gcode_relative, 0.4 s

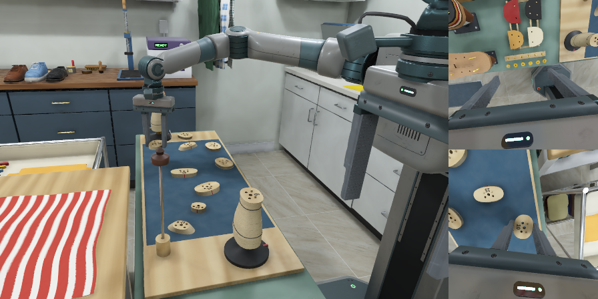R 696 -438 92, 1 0 -100, 93 -37 1, 48. L 474 351 299, 0 0 -100, 0 -100 0, 128. Base. Camera 741 579 509, -25 -88 -40, -96 26 3

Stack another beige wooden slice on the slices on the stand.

T1 G91 G1 X-33.2 Y100.0 Z34.3 A-0.2 B0.2 C4.5 S43.4
T2 G91 G1 X0.3 Y0.4 Z-0.3
